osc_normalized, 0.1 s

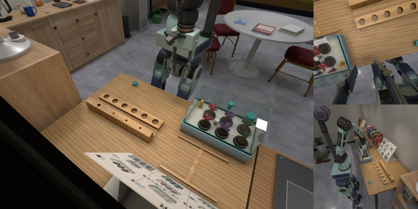R 289 206 240, -2 0 -100, 14 -99 -1, 50. Camera 812 505 644, -53 -43 -73, -65 76 3

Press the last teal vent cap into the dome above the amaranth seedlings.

[0.013, -0.151, 0.001, 0.000, 0.000, 0.000, 0.28]
